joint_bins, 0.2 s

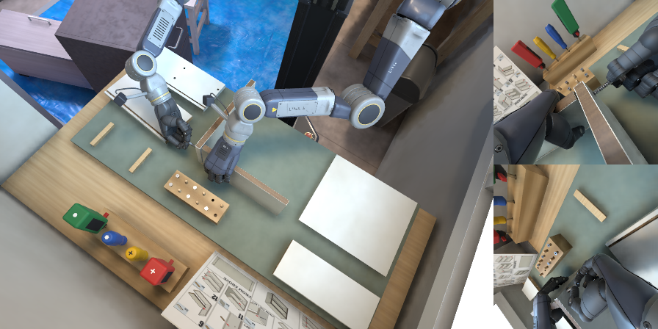R joints 82 41 -92 82 93 -58 81, 494 -184 114, 27 96 -4, 31 -12 -94, 0, tips 18 36 107, 19 55 108, 7 43 68, -10 41 60, -22 40 55. L joints -11 38 -51 70 1 -70 50, 517 -93 65, 0 1 -100, -98 21 0, 10, tips 16 -32 123, 22 -56 125, 6 -57 124, -13 -57 121, -28 -56 109. Torso joints 681. Base. Camera 762 39 840, -35 -7 -93, -38 92 7

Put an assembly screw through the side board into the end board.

126 127 128 129 126 130 131 1 128 128 128 128 128 128 128 128 128 128 128 128 128 128 128 128 128 128 128 128 128 128 0 128 128 128 128 128 128 128 128 128 128 129 128 129 128 128 128 128 128 128
